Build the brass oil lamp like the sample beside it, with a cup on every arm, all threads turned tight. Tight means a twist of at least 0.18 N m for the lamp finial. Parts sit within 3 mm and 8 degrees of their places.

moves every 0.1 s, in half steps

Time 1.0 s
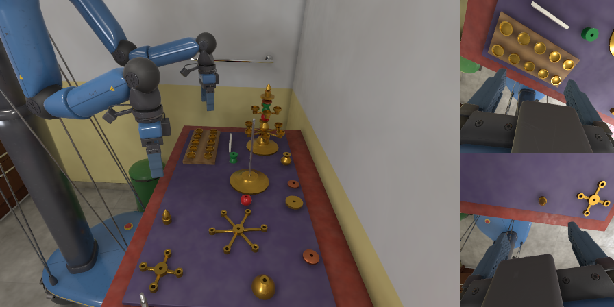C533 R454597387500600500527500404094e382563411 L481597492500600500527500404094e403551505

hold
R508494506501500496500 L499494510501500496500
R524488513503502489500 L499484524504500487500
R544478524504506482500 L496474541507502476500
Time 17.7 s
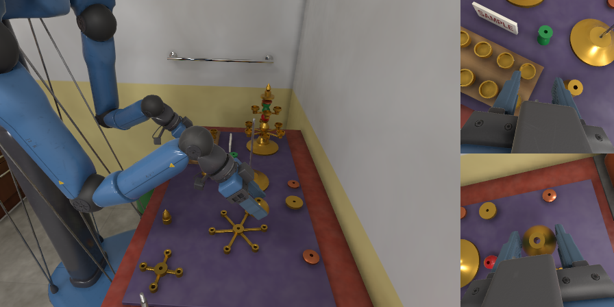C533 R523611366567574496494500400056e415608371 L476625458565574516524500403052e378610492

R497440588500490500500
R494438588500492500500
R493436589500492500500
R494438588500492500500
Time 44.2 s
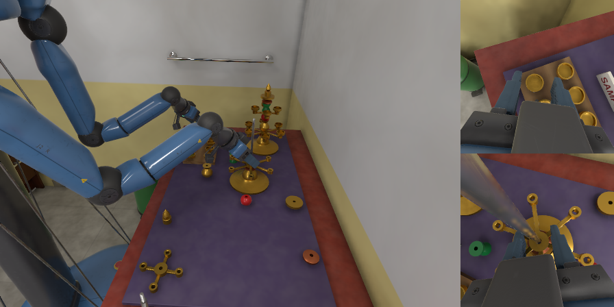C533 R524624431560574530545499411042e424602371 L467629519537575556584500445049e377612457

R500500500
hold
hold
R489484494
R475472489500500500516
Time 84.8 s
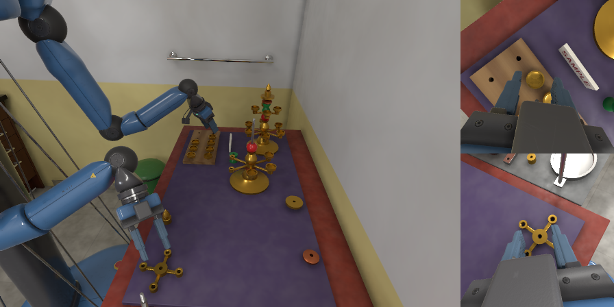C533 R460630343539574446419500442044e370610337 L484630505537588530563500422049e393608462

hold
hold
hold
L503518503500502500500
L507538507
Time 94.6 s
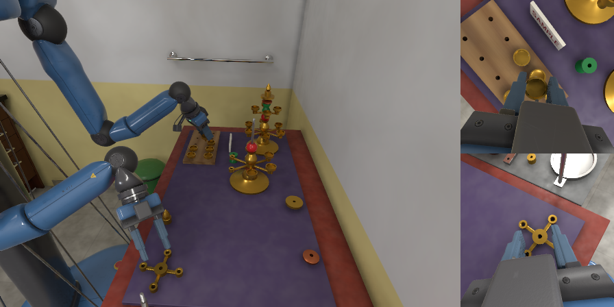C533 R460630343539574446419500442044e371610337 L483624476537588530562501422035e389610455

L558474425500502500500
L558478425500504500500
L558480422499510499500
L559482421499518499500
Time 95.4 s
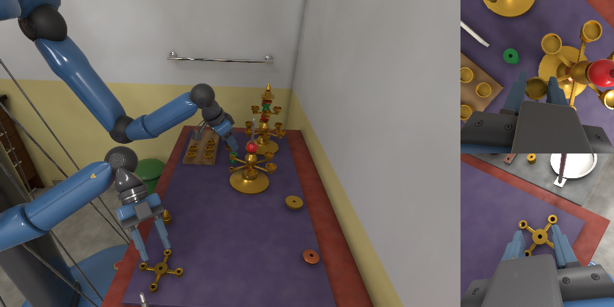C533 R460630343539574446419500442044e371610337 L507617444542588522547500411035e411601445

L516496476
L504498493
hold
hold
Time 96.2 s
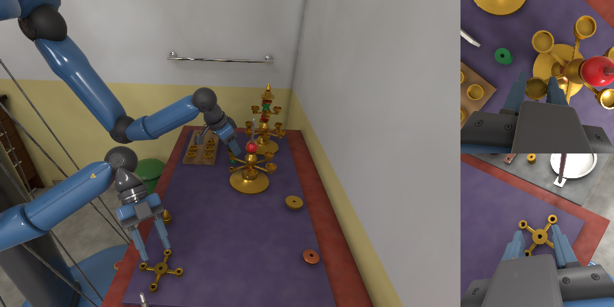C533 R460630343539574446419500442044e371610337 L508620442542588521545500411035e412601444

L499514499
L500508500500502500511
L499504501
L499502501
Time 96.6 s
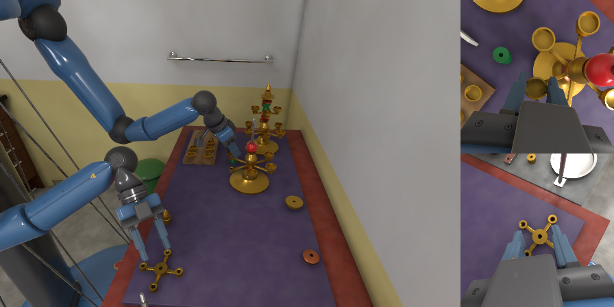C533 R460630343539574446419500442044e371610337 L508622442542588521544500410040e411601444

hold
hold
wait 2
L490482496
L479464493500498500503
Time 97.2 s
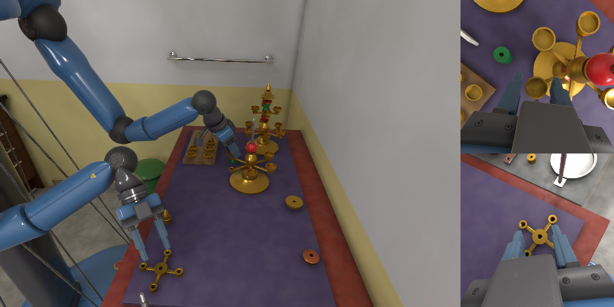C533 R460630343539574446419500442044e371610337 L507620442542588521544500410046e411601444

L463468508
L449484528500496500500
L439504549499492501500
L433520564499490501500
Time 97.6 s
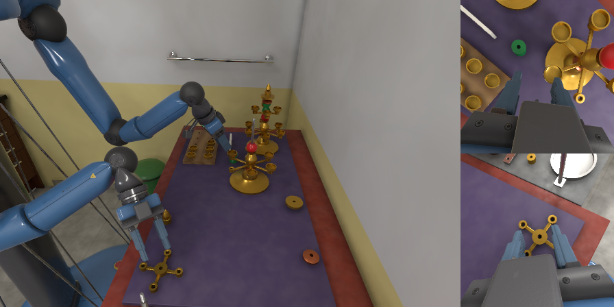C533 R460630343539574446419500442044e371610337 L497616447541588522548500412049e404605446

L432528571500490500500
L431528569501490501500
L432528568501488501500
L432528568500488500500
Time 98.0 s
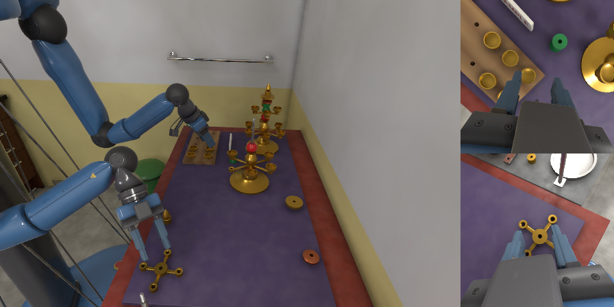C533 R460630343539574446419500442044e371610337 L483622461540588525553500415049e389610452

L432528568500488500500
L435528565500490500500
L446522554501492501500
L462516538501494501500
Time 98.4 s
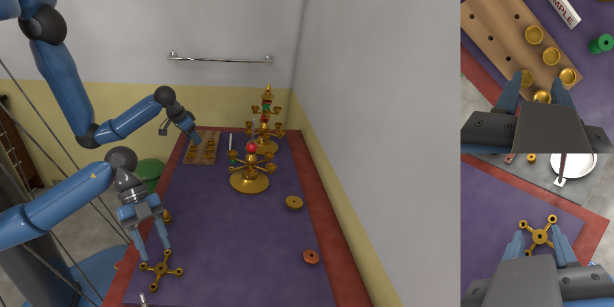C533 R459630343539574446419500442044e371610337 L468629477537589528561500420049e375612454

L480508520500496500500
hold
hold
hold
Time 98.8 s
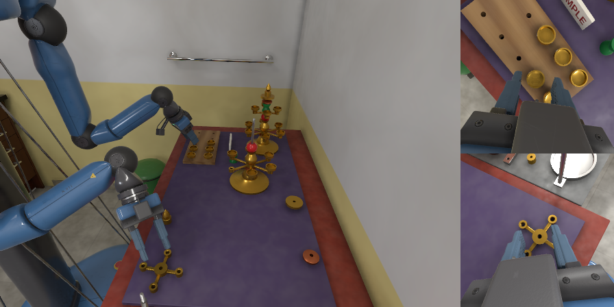C533 R460630343539574446419500442044e371610337 L465630479537589528562500421049e372613454

L506520503503498500500
L508538506
L508542506
L508538506
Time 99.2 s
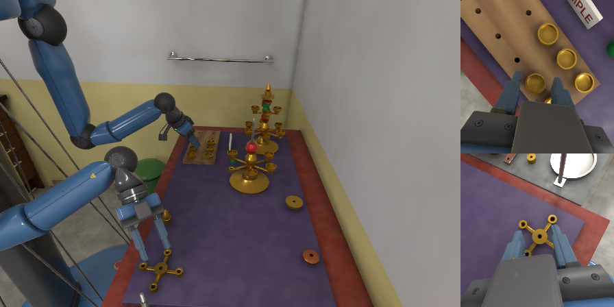C533 R460630343539574446419500442044e371610337 L467636480536588530563501422049e371613453

L506526503
L501514501500500500460
L500506500500500500460
L501502501500500500460
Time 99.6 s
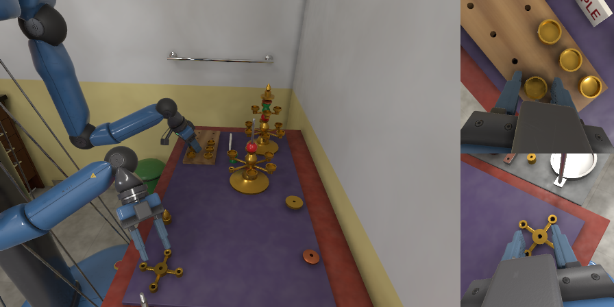C533 R460630343539574446419500442044e371610337 L467640481536588530563501422049e370613453

hold
L500500500500500500460
hold
hold
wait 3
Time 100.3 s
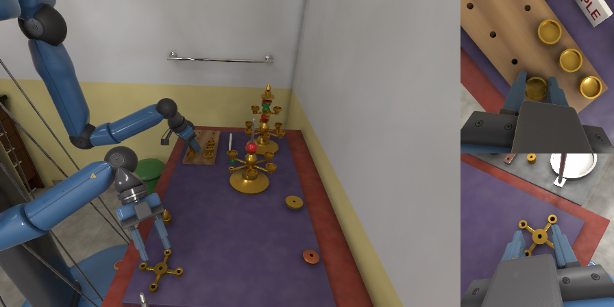C533 R460630343539574446419500442044e371610337 L468640481536588530563501422035e371613453

L501478499
L504456493
L514448472500504500500
L527452451500506500500
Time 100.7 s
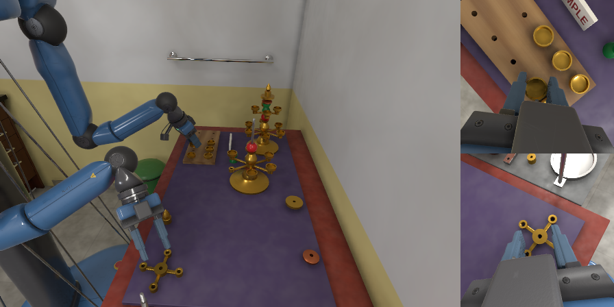C533 R460630343539574446419500442044e371610337 L469633478537588529562501421035e374612454

L540458432500510500500
L548466418500516500500
L551470412500518500500
L552472414499518499500
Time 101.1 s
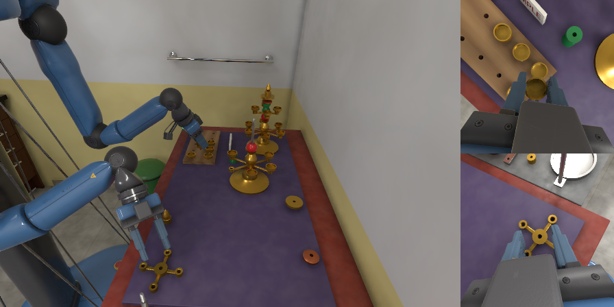C533 R460630343539574446419500442044e371610337 L479625461539588526553501415035e385611451

L555476414499518499500
L558478414500518500500
L559480415500514500500
L561482417497512500500
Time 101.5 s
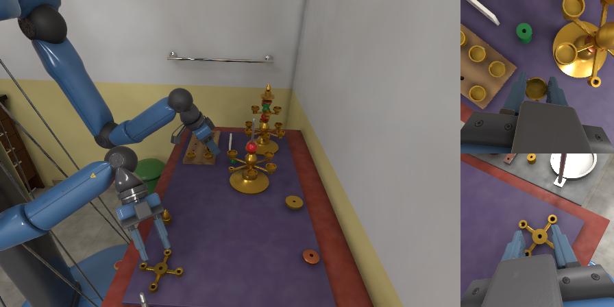C533 R460630343539574446419500442044e371610337 L490621444542588522543501410035e398607446

L562484421497510500500
L564486425499508499500
L552490439500506500500
L538492456500506500500
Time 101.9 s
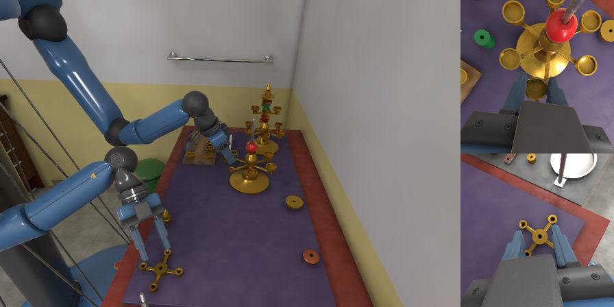C533 R460630343539574446419500442044e371610337 L505618425543588518537501407035e411600438

L520496477
L506498494
hold
hold
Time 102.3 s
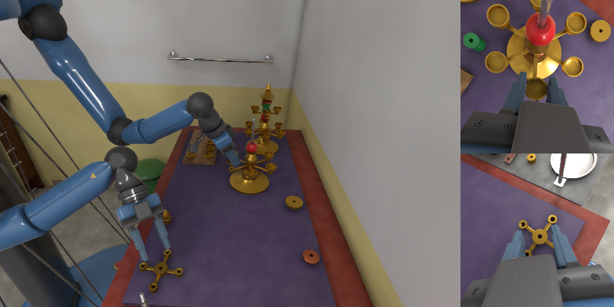C533 R460630343539574446419500442044e371610337 L507617422544588517535501406035e413599437

hold
hold
R501514496 L500506500
R504528493 L500514500
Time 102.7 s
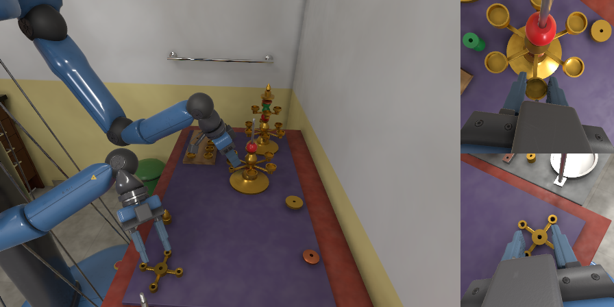C533 R460632342539574446419500442044e370610337 L507618422544588517535501406035e413599437

R507538490 L499518501
R507542490 L499518501
R506538492 L500514500
R504530493 L500508500500500500512
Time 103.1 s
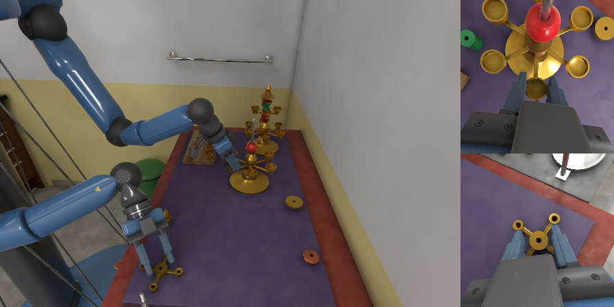C533 R461641340539574445419500442044e368610337 L507622423544588517535501406035e412600437

R503518494 L500504500
R501510499500500500460 L500502500
R500506500500500500460
R500502500500500500460
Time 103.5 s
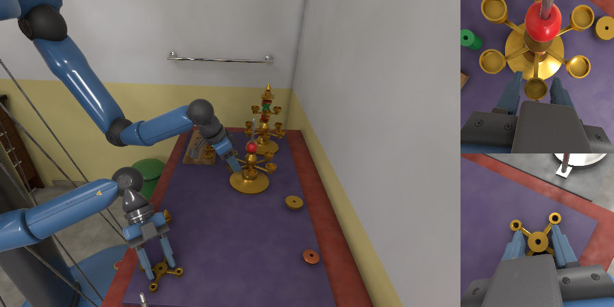C533 R462643340539574445418500442044e368609337 L508622423544588517535501406047e412600437

hold
R500500500500500500460
hold
hold
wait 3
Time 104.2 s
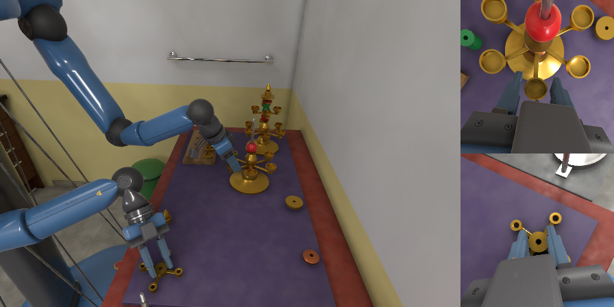C533 R462643340539574445418500442031e368609337 L507622423544588517535501406047e412600437

R501474501 L489482497
R503450503 L480462497
R508436511500498500500 L476452516500500497500
R516430524500496500500 L473454541501500496500
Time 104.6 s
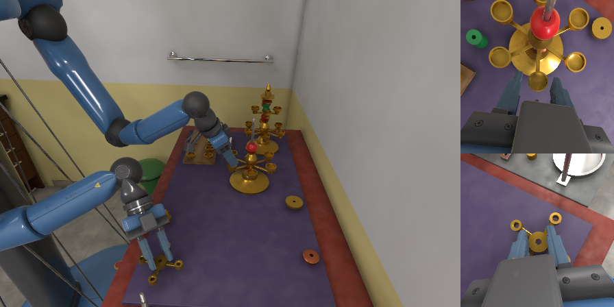C533 R462636340539575446419500442031e370610338 L505617423544588517535500406047e411600438

R531430542500484500500 L473462569503500494500
R544432558499470499500 L476468589501500493500
R552438569499464499500 L477470596503500492500
R555442572500464500500 L476470595504498493500
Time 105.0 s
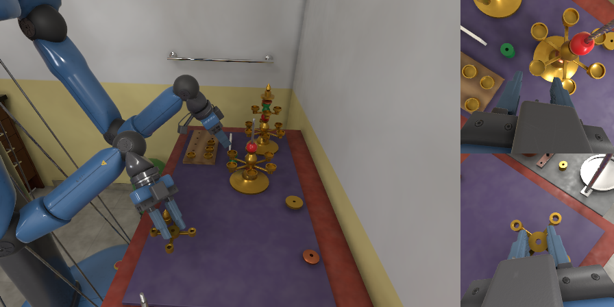C533 R472620353549574454432500427031e382612343 L498608441549585518535500406047e406604445

R557444574500462500500 L476470595504498493500
R555444575500462500500 L479470595504500490500
R555444575500462500500 L479470595504500490500
R555444578500462500500 L477470596503498492500
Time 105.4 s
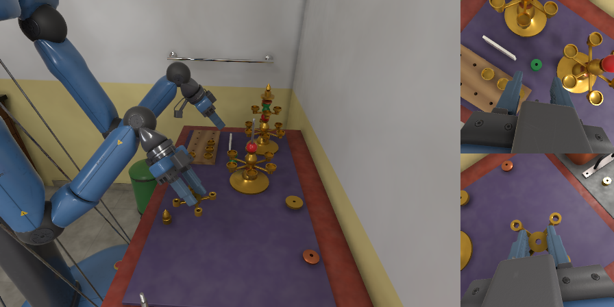C533 R484608369559575470455499411031e396612352 L494601462555581520535500406047e401606452

R555444578501462499500 L477470596503498492500
R554444576501462499500 L477470596504500493500
R552444575500462500500 L476470595504500493500
R552444575500464500500 L477470590503498492500
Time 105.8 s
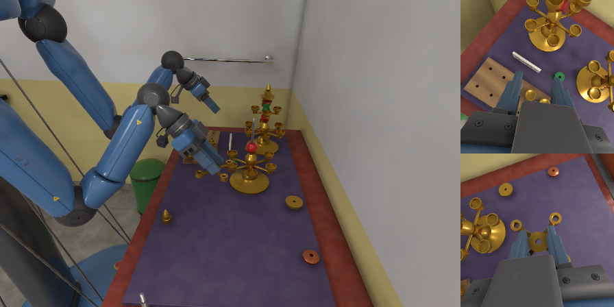C533 R496596386565575488483499401031e411609362 L488594484560577522535500406047e399607460

R552442575501464499500 L482476575503498492500
R551444576501462499500 L486482554503500494500
R549446578500462500500 L492490528
R549450578500462500500
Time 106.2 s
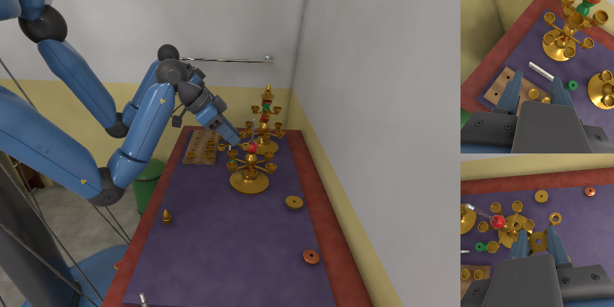C533 R508584403566575507512500401031e426601371 L485590496563574523536499407047e398607464

R549458578501462499500
R547466575501462499500
R537476565501462499500
R527486555500464500500
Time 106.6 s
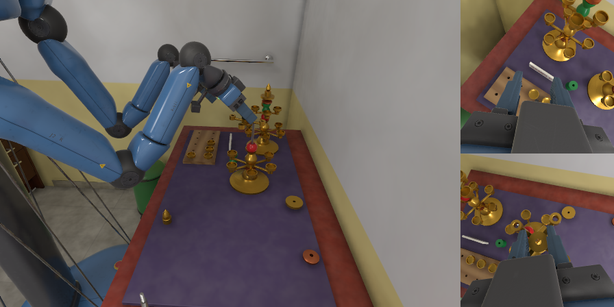C533 R518576420561575526540500408031e438593377 L485590496563574524536500407047e399606464

R523496551500464500500
R521500547501464499500
R516504538501470499500
R511506528500478500500
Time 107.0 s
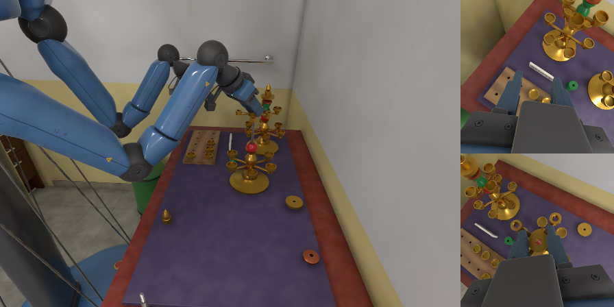C533 R523576429554574540560499420031e443589378 L485590496563574524536500407047e399606464

R506504514501488501500
R500500503
hold
hold
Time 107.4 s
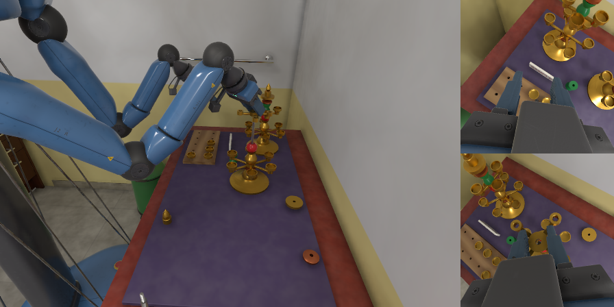C533 R524577432550574544566500425031e444588378 L485591496563574524536500407047e399606464

hold
hold
R499506501
R499514501
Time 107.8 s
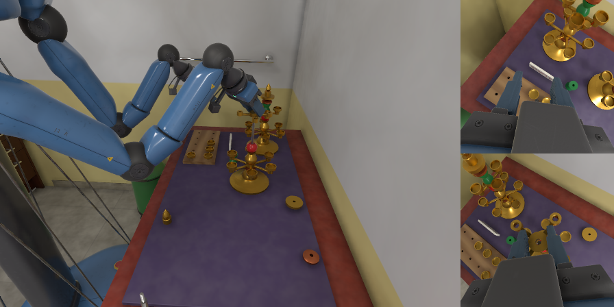C533 R524577432550574544566500425031e443588378 L485590496563574524536500407047e399606464

R497518500
R497520500
R500532500
R500546500
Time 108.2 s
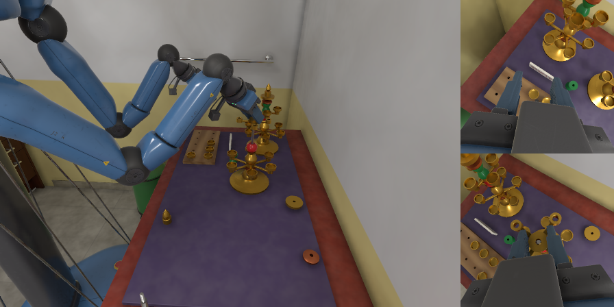C533 R524584432550574544566500425031e441591376 L485590496563574524536500407047e399606464

R499562499
R499574499
R499566499
R499550499
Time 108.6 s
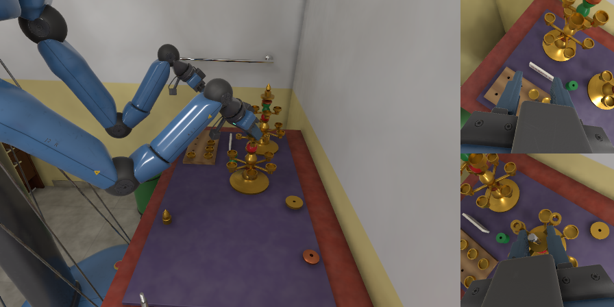C533 R524598432550574544566500425031e435596373 L485590496563574524536500407047e399606464

R497528500
R497512500500500500511
R500504500
hold
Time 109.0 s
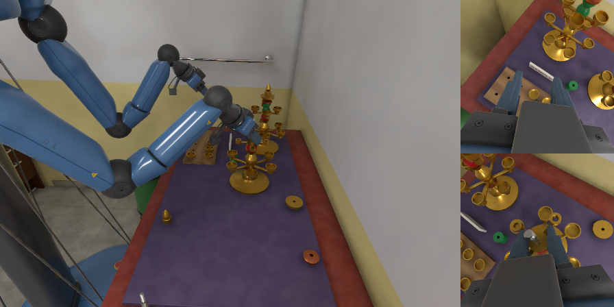C533 R524602432550574544566500425031e433597372 L485590496563574524536500407047e399606464

hold
hold
hold
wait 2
R487482490
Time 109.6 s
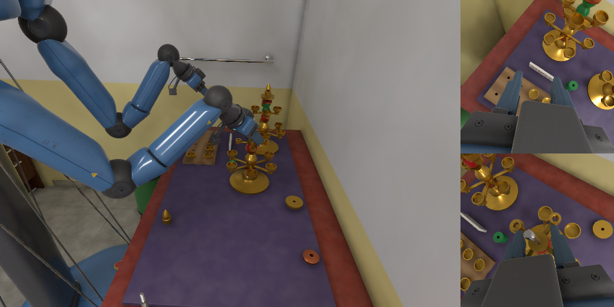C533 R524602432550574544566500425042e433597372 L485590496563574524536500407047e399606464

R473466482500500500506
R453466490
R435476508500498500500
R422490532
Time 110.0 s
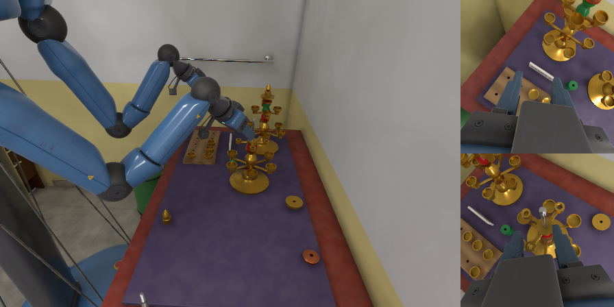C533 R514596431550574545567500425048e429600372 L485590496563574524536500407047e399606464

R418506551497496500500
R426522568497492500500
R441536579500486500500
R455546585501480501500
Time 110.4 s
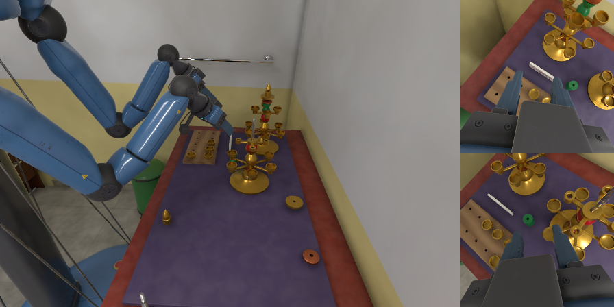C533 R498600445547574547571499430048e421602375 L485590496563574524536500407047e399606464

R463552585500474500500
R469554588500470500500
R472556588501470501500
R474556588503470500500
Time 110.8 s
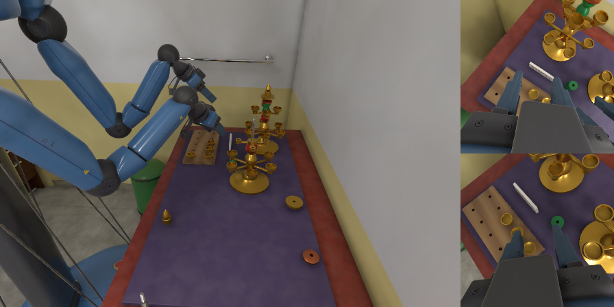C533 R491612464536575556584500446048e419602379 L485590496563574524536500407047e399606464

R474554588501470499500
R474556588500470500500
R477554585500472500500
R482544569500476500500
